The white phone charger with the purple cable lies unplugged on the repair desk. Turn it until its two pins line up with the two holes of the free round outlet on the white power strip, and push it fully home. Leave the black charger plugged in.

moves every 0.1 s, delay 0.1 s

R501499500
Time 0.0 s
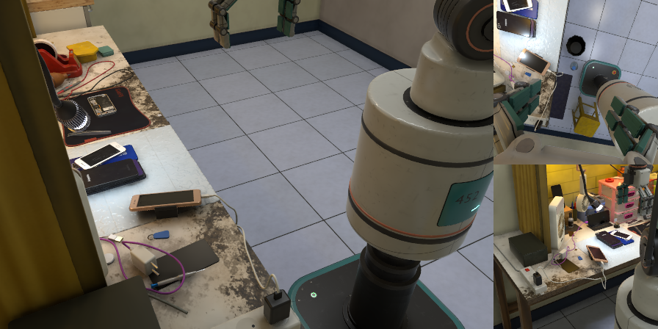C537 R503575447500600500589500545120e608459442

R501501500
R500507500e500508500
R500515500e501517500
R501521500e500522500
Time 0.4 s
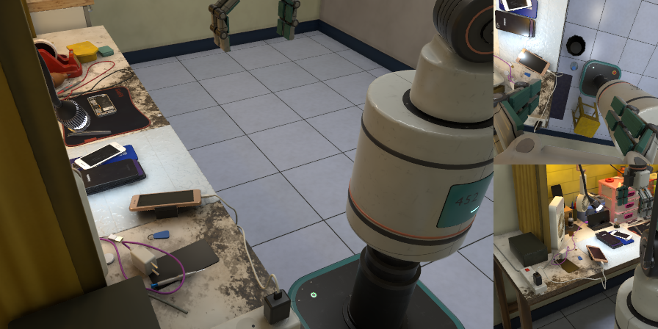C537 R503578447500600500589500545120e608460442

R501525500e497521500
R501524500e497520500
R500520500e499520500
R500518500e501520500
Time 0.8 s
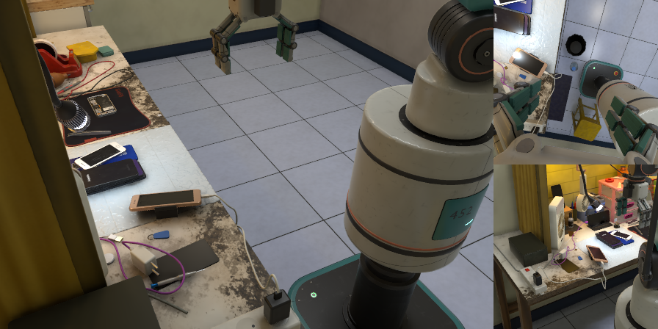C537 R503589447500600500589500545120e607469442

R501519500e501520500
R501518500e502520500
R501518500e501520500
R501516500e503520500
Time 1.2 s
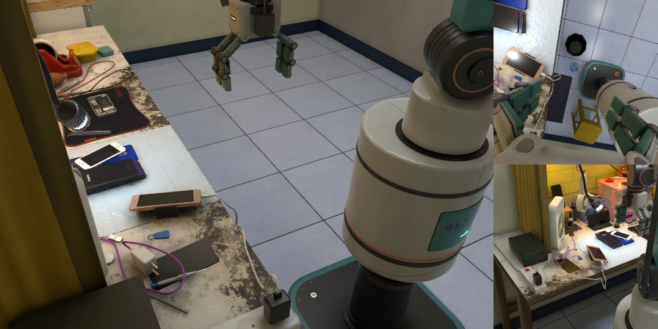C537 R503597447500600500589500545120e607478442

R500510500e505518500
hold
hold
hold
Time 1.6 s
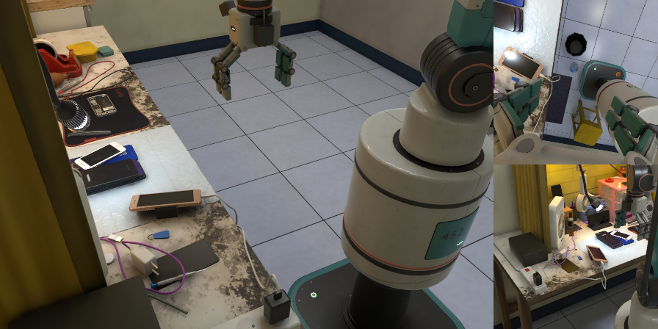C537 R503601447500600500589500545120e608485442

hold
hold
R500500498500502500500
R498501495500505499495
R495502491500510498500
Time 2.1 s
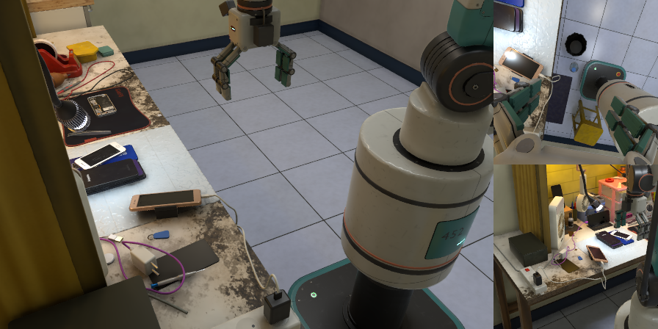C537 R503601446500600500590500544120e608485442

R492503487501516497488
R490504483501521496500
R488505480500524495493
R486506478500527495500
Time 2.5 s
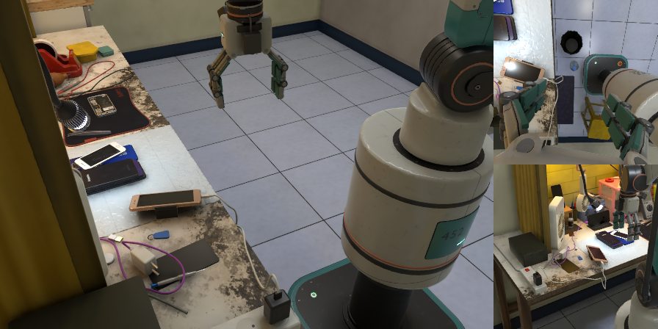C537 R500603441505600501597495522108e601484442

R486506477501528495494
R486505477501528495500
R486505477500528495494
R487505477500527495500
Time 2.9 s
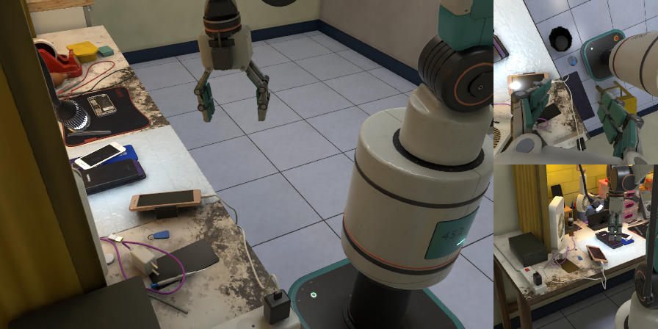C537 R493606431512599499597488480094e587486441

R487506477501527495493
R487505477501528495500
R486505477502528495494
R486505477503527494500
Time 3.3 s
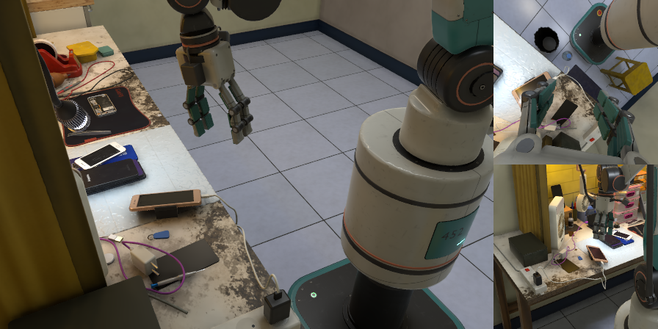C537 R487609420518598494579481442080e576488439

R486506477504527494494
R486506478505527493500
R487505477505527492494
R487505477506527493500
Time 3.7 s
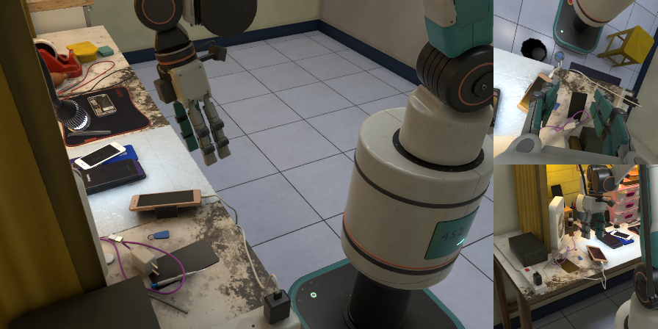C537 R481612410525596491546480414066e564492435

R487505478506526493494
R486505477506526492500
R486505477506527492494
R487505477505526493500
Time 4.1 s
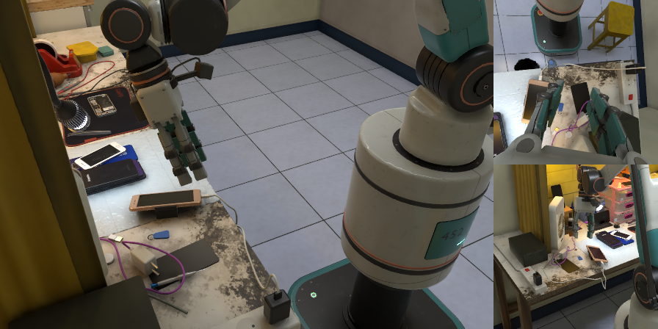C537 R474615400532594489506487401053e554497431

R488505479505525493497
R489504483505522494500
R491503486504517495500
R495501490502511497500
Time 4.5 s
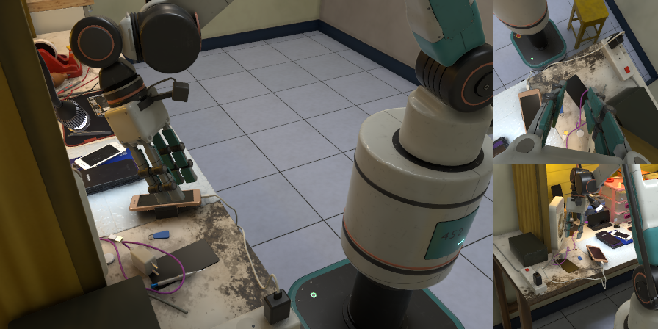C537 R469617390537591484468497405042e545503427

R497500494501507499500
hold
R501499500500501500497
R501499500500500500497
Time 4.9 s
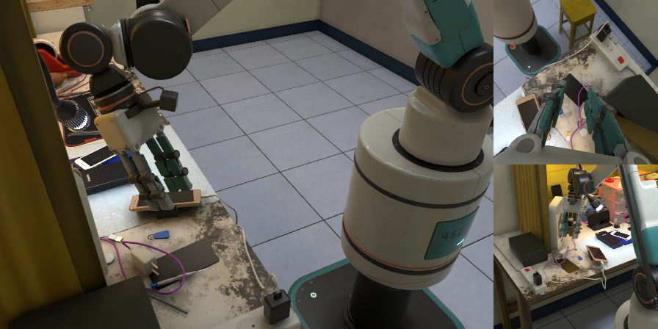C537 R467618387538591482457500410042e543505426

hold
hold
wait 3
R502498501
hold
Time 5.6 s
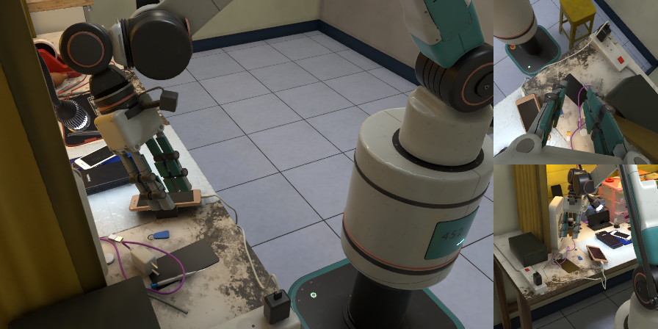C537 R467618387538591482457500410039e543505426

hold
hold
R498504496499502499500
R495510491498504498497
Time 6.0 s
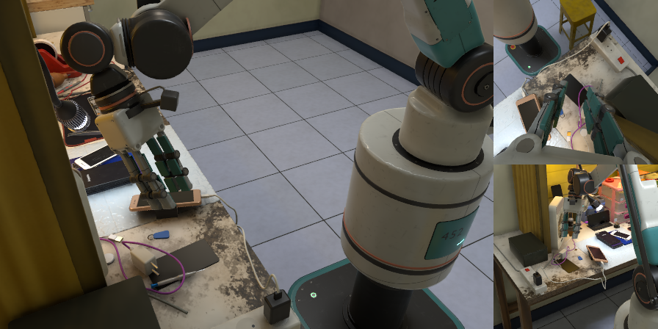C537 R467618387538591482457500410039e543504426

R490521483498508497500
R488529477497511496500
R487533477496512495497
R489532482496511495500
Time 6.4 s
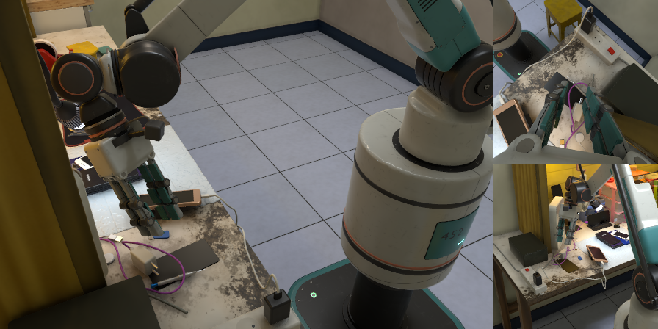C537 R462629379540588473445500416034e535511424

R493525490498508497500
R498516495499505498500
R500507498
hold
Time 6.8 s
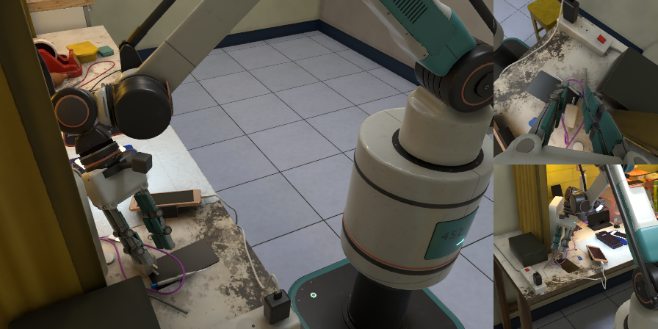C537 R460639374542585467437501423034e527520422

hold
hold
R501502501
R501506501499501501500
R500510500
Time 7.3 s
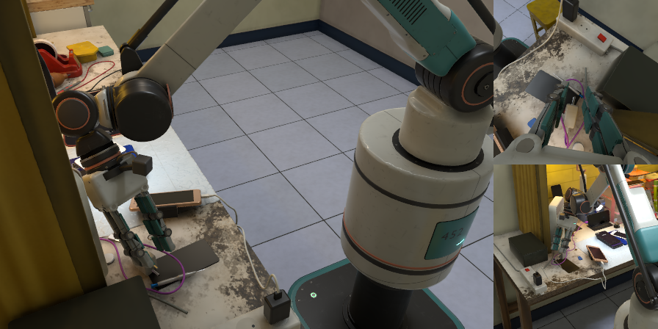C537 R459640375541585466436500423034e526521421

R500512501
R498510503
R496506504
R497503504
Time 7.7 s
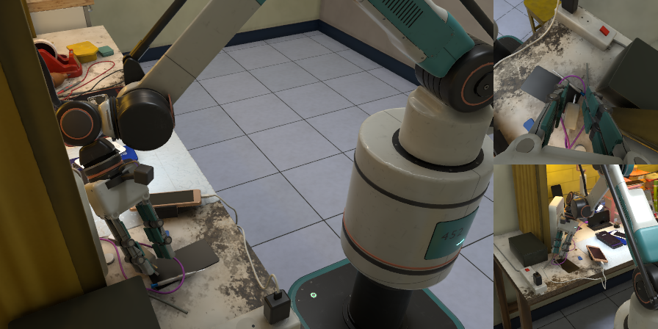C537 R459645375540585465436499423034e524523421

R498501503
R499500502
hold
hold
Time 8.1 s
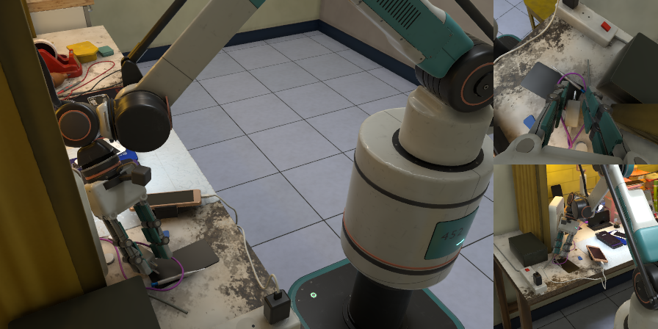C537 R457646376540585465436499423034e523525422

R501498500500500500466
hold
hold
R501499500
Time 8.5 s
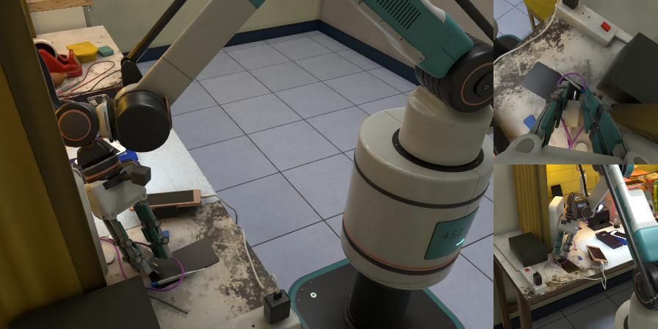C537 R457646376541585465436499423027e523525422

hold
hold
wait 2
R501496501500506500500
R502494502501511499500
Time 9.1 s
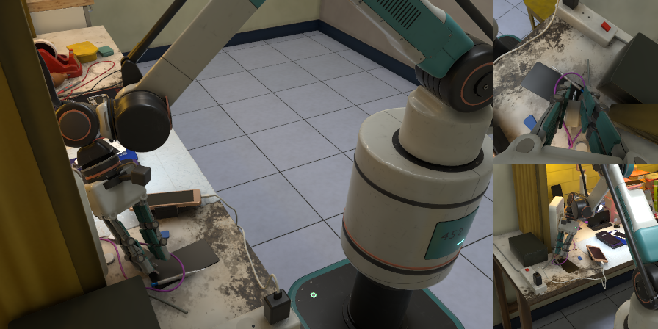C537 R457646376541585465436499423025e523525422

R503494503503515497500
R502496502504518493500
R502497501505519491500
R502497501506519490500
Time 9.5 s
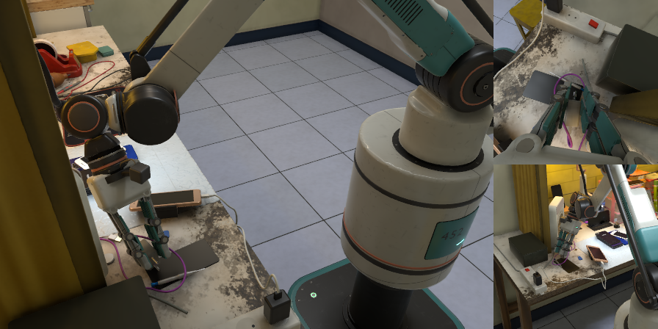C537 R458645377537584460421506439025e525522424

R502498501506519489500
R501499502505518488500
R500500503505517486500
R499501503504516485500
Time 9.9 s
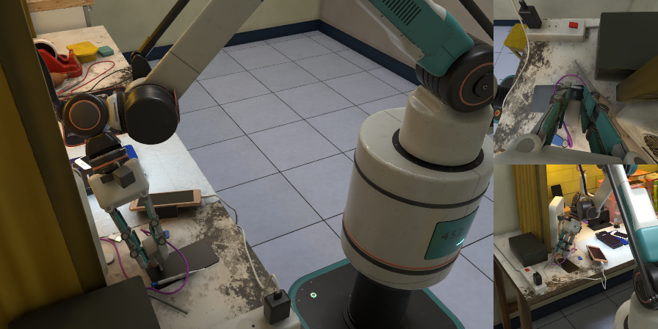C537 R458644377539581457410525465025e523523425

R499502502504516485500
R499502502503514485500
R499502502502509490500
R499502502501505495510
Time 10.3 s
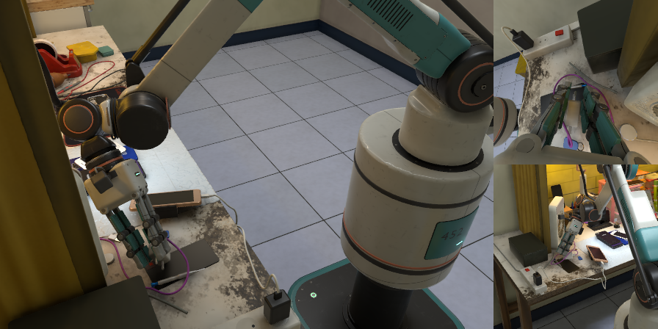C537 R458646378546574452413547489025e519529427

R500501501500502498507
hold
hold
hold
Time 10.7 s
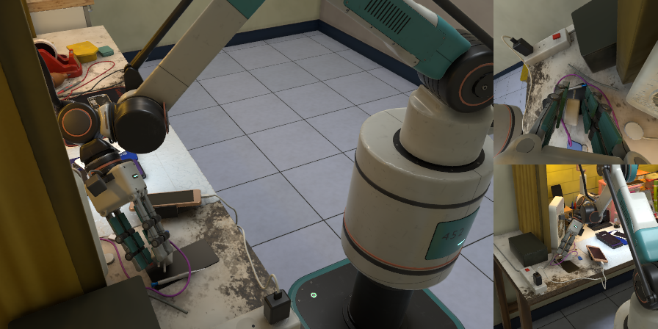C537 R458647378548572450415551493032e517531427

hold
R498499502499501501500
R497499502
R495498503498501502500
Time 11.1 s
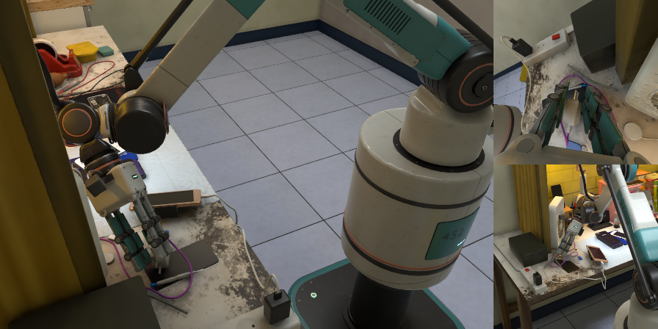C537 R457647378547572449414551494032e517531427

R493497504497502503500
R491496506496503503500
R491496508495503503500
R490497511495503504500
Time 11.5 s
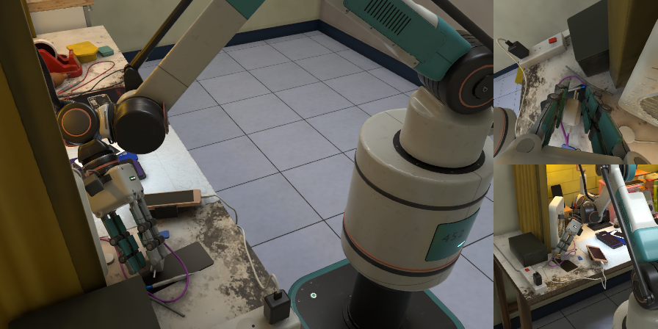C537 R455646376544572446413548493032e518530427

R489497515496504505504
R501498505500500499500
hold
R500498505501500499500
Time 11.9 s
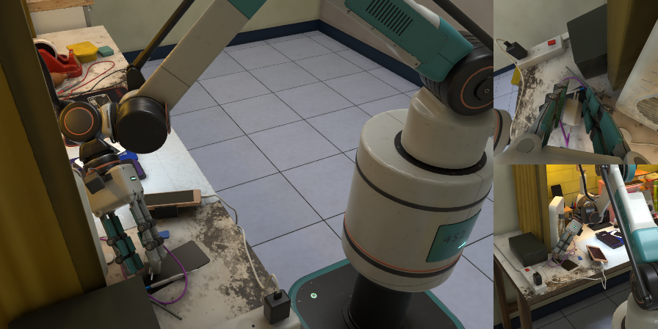C537 R455646375542571444411546491036e518530428

hold
R498498504
R501499498500500500500
R505500496
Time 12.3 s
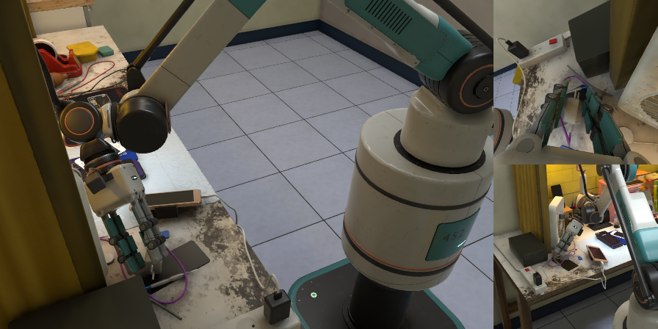C537 R456646376543571445412546491036e518530428

R507500494
R508500491
R506499493
hold
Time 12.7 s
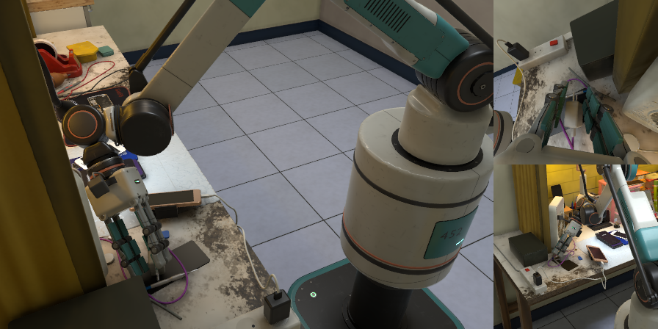C537 R458647373543571445412547491036e518529426

hold
hold
R501498501500499503523
R501498502499498507516
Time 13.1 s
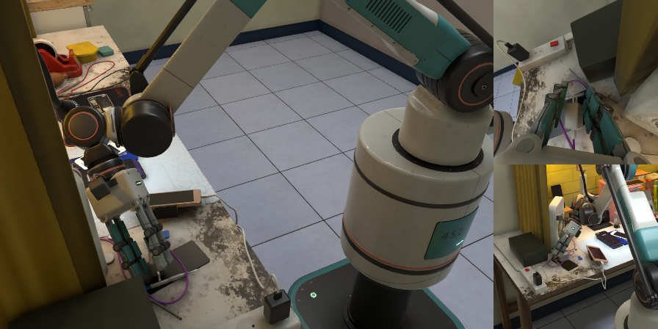C537 R458647373543572445412546491036e519529426

R503498503498496511500
R504498503498495514496
R504498503497494516500
R504498503497494516479
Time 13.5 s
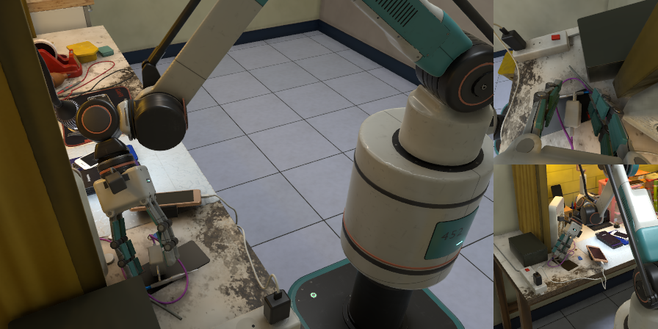C537 R459646374533577445406529484059e522524426

R504498503498495516500
R504497502498495516476
R503497501498496513500
R502498501498497508500
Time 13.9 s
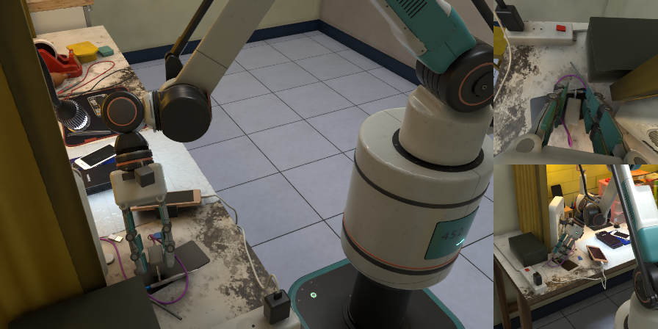C537 R460646375519581444403505475035e528517427

R502499501499498504500
hold
hold
R500498500500500500465
hold
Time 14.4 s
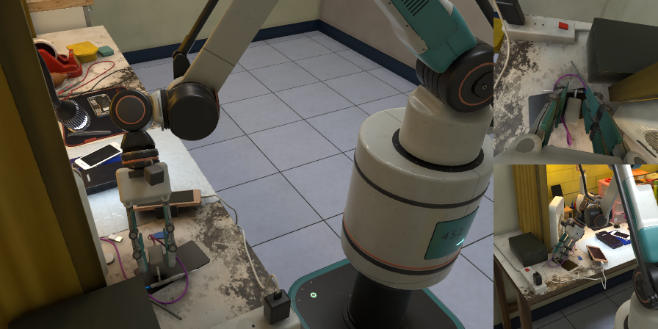C537 R461646375516581443404500473035e530516428

hold
R501499500
hold
hold
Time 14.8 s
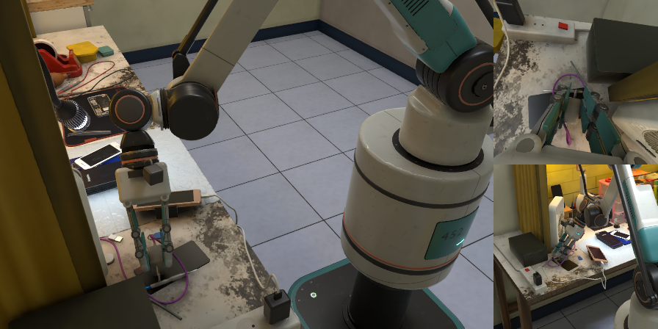C537 R461646375516581443404500473025e530516428

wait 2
R502495500
R505491499500501499500
R510488497501501498500
R516487495501501497500
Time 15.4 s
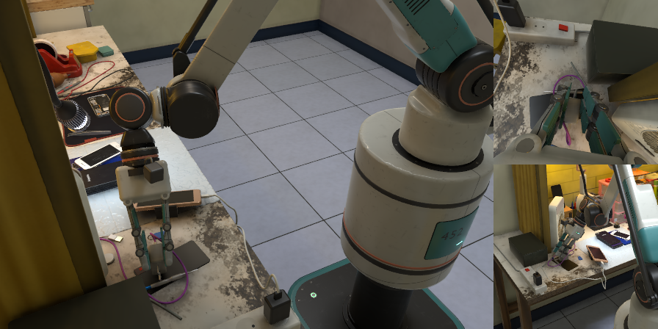C537 R461644375516581443404500473025e531515428

R523490490501500494500
R528494486502499491500
R528498484503499489500
R526501483504499487500
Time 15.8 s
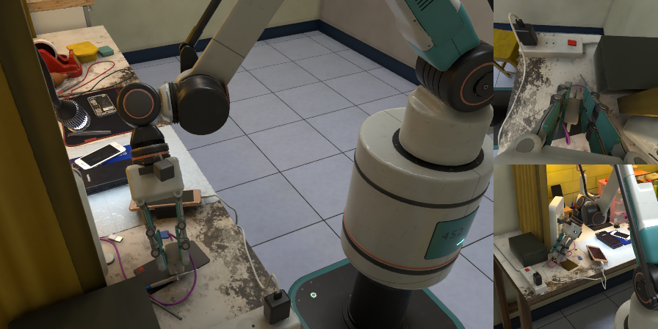C537 R470641371523580445404509474025e535511426

R522503483504499484500
R519505483504499482500
R516506484505498482500
R514507486505498483500
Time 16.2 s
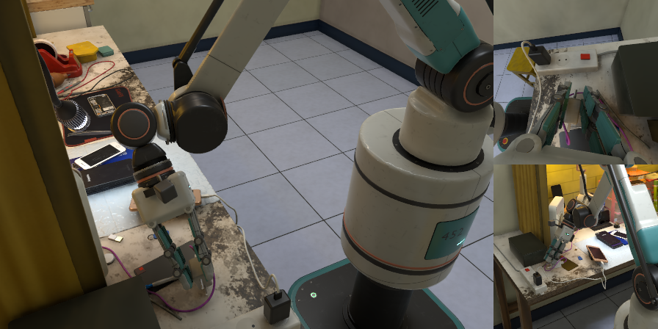C537 R480642364541577451409533474025e532516420

R510506491503499488500
R505505495501499494500
R502503499
R501501500500500500510
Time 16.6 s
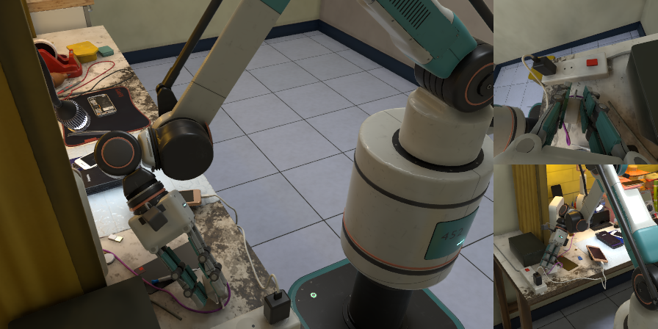C537 R485646359556570456417550474025e526523415

R501500500500500500507
hold
hold
hold
